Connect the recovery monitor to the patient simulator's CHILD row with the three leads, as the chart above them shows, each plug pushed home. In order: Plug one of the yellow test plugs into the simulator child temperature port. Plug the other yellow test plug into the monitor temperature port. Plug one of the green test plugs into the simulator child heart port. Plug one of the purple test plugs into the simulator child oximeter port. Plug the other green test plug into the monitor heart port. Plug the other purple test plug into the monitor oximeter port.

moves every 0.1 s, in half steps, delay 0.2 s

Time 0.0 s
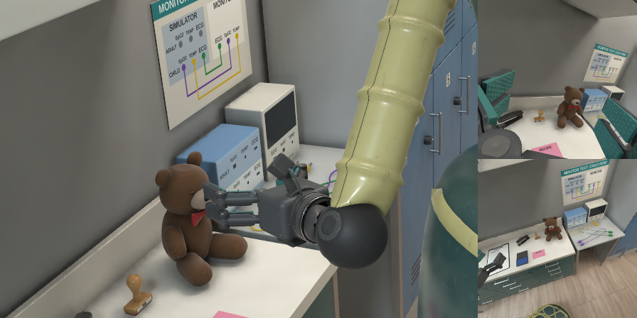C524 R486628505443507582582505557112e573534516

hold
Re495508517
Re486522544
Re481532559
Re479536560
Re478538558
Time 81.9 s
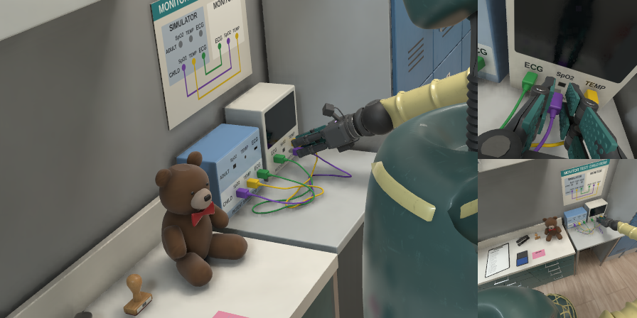C524 R518711727419541543547500588018e654639637

hold
hold
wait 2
R501498498
hold
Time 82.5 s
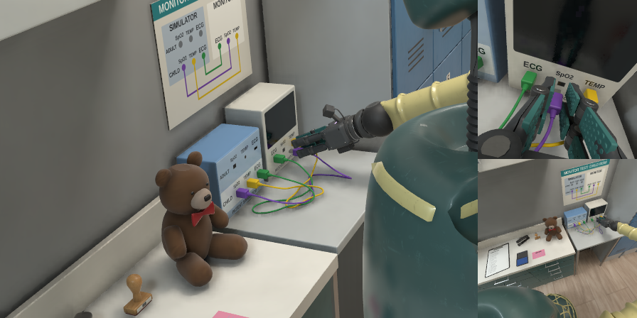C524 R518711727420541543547500588018e654640637

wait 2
R498500499
R495500503
R494500506500502500500
R491502508
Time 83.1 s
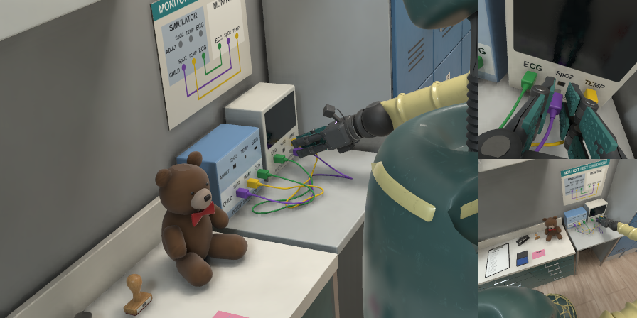C524 R518711728419541543547500588018e654640637

R491502508
R492500506
R492500506498502499500
R492498506
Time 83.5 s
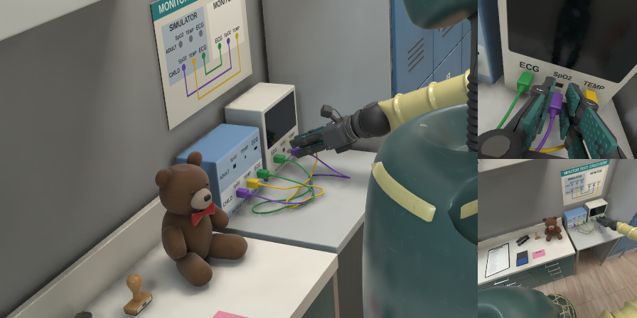C524 R517711729420541544548500588018e651640638

R490498505
R488500505
R488500505
R489500503
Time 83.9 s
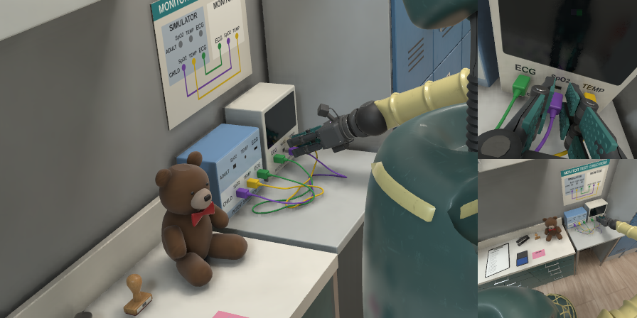C524 R515711731420541544549500587018e648640639

R491500503
R488500505
R486500506
R486500506
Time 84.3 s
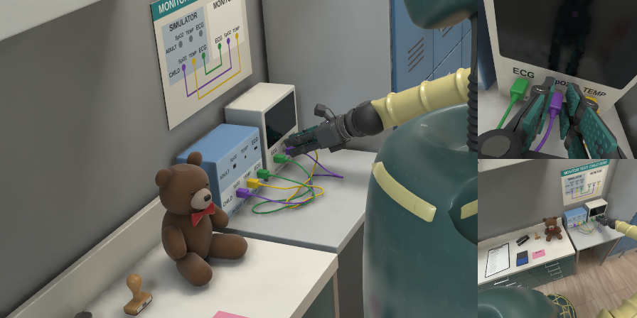C524 R513711732420541544549500587018e646640639

R485500508
R481500509
R480500510
R480500510
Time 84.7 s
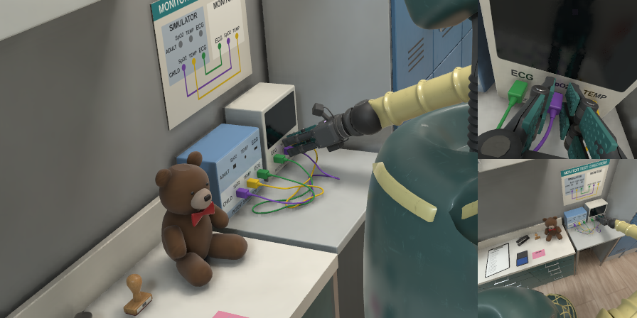C524 R512711732420542544548501588018e644639640

R476500511
R497502501500500500500
R497502501502500501500
R496502501
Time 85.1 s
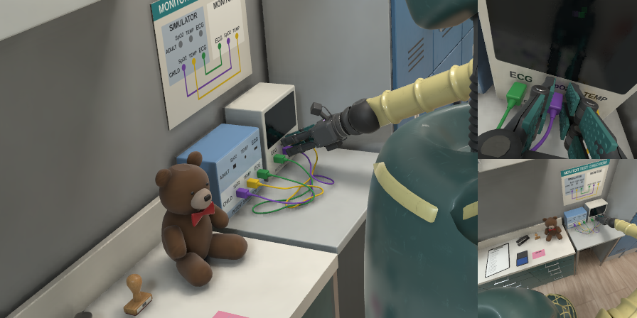C524 R512711733421543543548501588018e643637640

hold
R493502502
R496502501
hold
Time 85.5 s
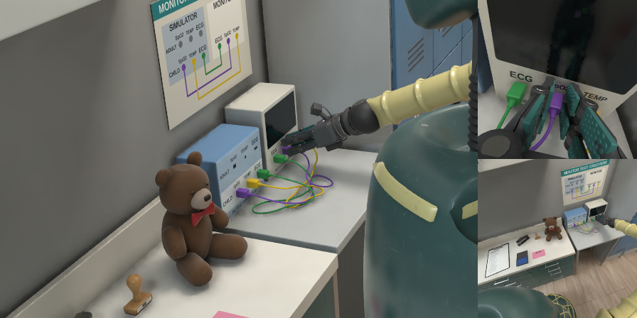C524 R512711733421543543548500588018e644638640

R498500499501500503500
R501500498
R503500497
hold
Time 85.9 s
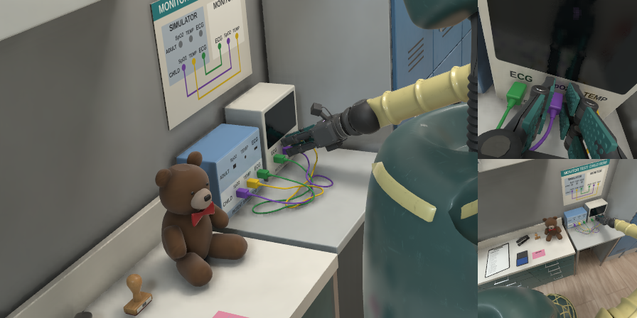C524 R512711733420541544548500588018e645640640

hold
R503500497500500500514
R503500497500500500512
R501498498
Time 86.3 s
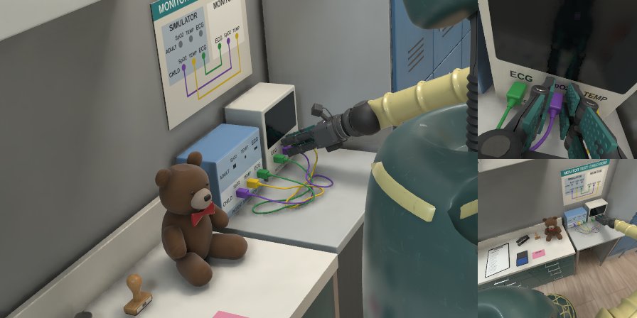C524 R512711732420541544548500588018e646640640

hold
hold
R498498499
R496498499
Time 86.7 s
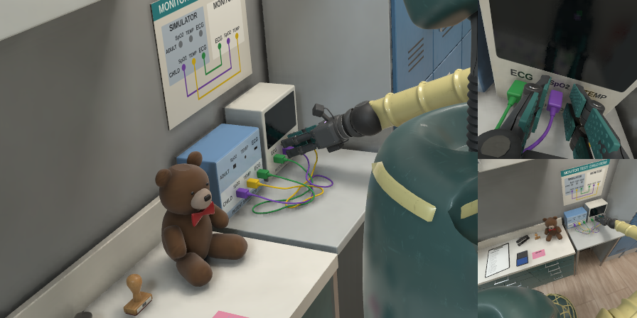C524 R512712732420541544548500588030e646640639

hold
hold
R506492495
R513482493
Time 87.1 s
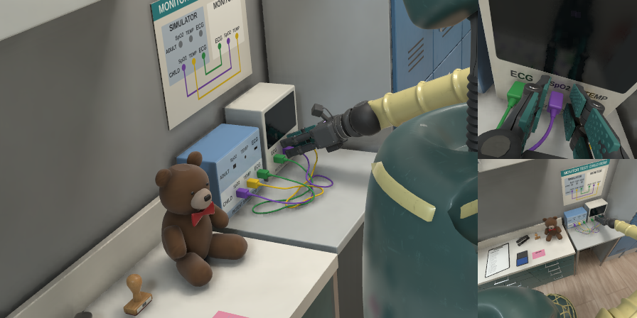C524 R512712732420541544548500588030e646640640

R523468488501500498500
R533458481499500497500
R544448474497500495500
R554446469496500492500
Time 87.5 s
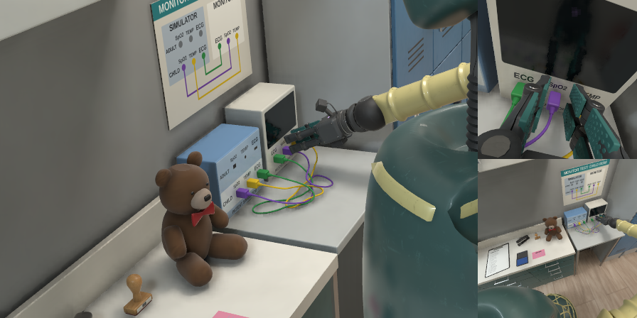C524 R517705730420542544548500587030e650633638

R558444468495500490500
R558448468493498489500
R556448469493498489500
R558448468493500489500
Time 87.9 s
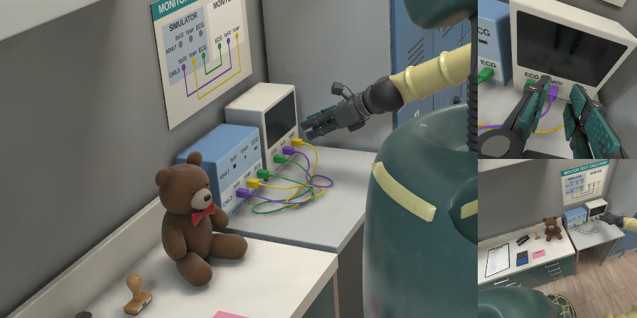C524 R529694723423547543548500588030e658613631

R560444469493500487500
R556448469495498488500e510410455
R543458476495498490500e508432463
R528476486e499454477
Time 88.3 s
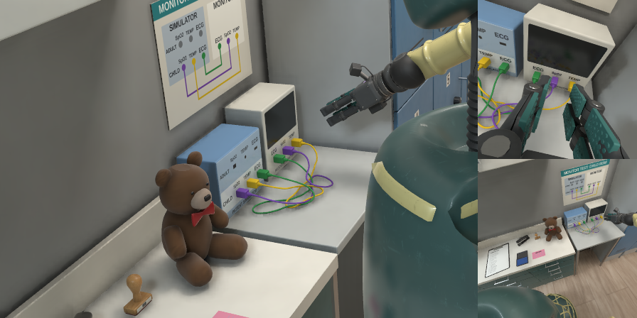C524 R543682715427555540548500588030e662593622

R510488495e495474490
R501498498499500497500e494490498
R498500499
hold
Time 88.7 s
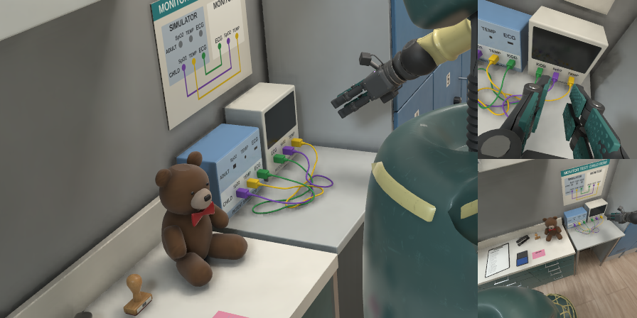C524 R546679714428557539548500588030e662588619

hold
hold
R497498497
hold
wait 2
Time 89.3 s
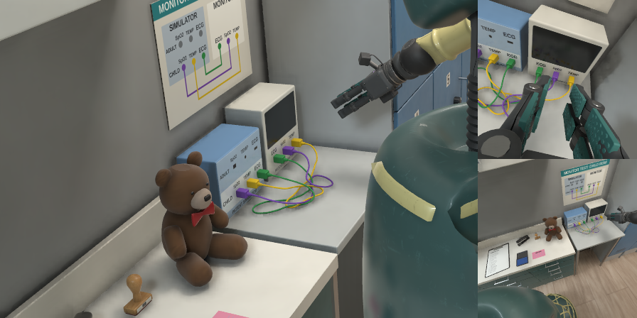C524 R545679714428557539548500588030e662587619

R500500500
hold
hold
hold
hold
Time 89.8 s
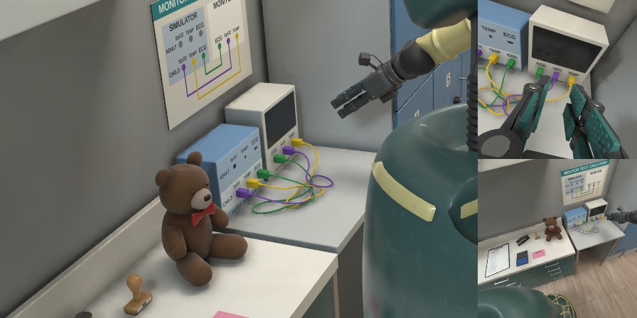C524 R545679714428557539548500588030e662587619

hold
hold
hold
hold
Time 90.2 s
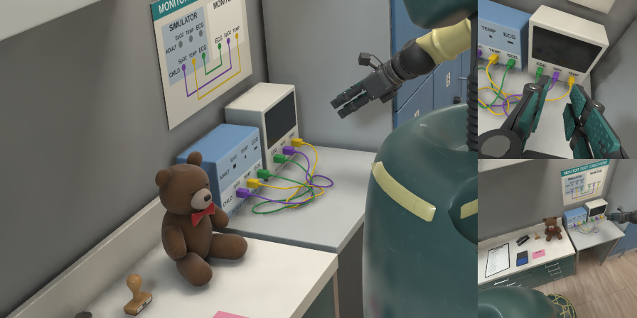C524 R545679714428557539548500588030e662587619

done
